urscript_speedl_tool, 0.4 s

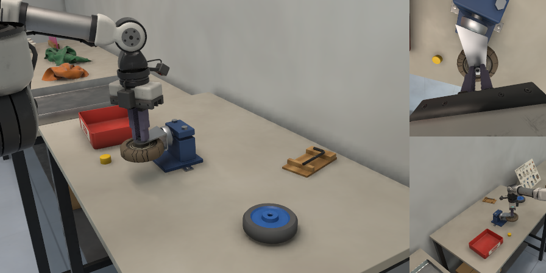R -160 367 899, 1 100 0, 89 -1 -46, 12. Base. Camera 473, -1 39 92, 100 4 0

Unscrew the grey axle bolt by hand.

speedl(in_tool([0.000, 0.000, 0.002, 0.00, 0.00, -2.26]), a=5)
rq_move(255)
set_base([0.000, 0.000, 0.000])
